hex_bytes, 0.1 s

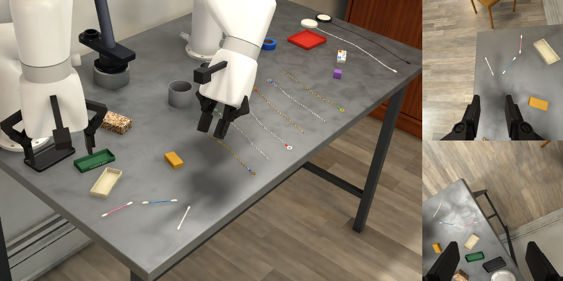R -214 624 815, 6 100 -3, -94 5 -34, 89. L 54 689 1019, -29 81 -50, -75 13 65, 36. Camera 855, 4 58 81, 100 -7 0

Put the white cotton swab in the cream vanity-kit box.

80080080080080080000081A7FD8D084B89A74FAC9
